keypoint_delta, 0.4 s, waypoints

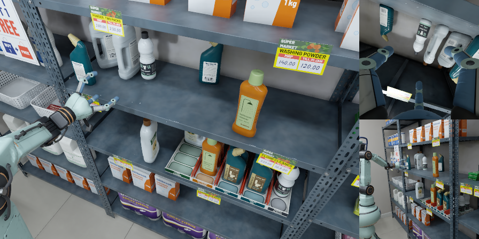R -288 579 764, 52 2 85, -83 -21 51, 116, tips 0 -66 147, 57 33 147, -57 33 146. Base. Camera 1071, 0 69 72, 100 0 0

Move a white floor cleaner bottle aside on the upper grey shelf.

R466476511507467497493522504t500500500i500501500m500500500
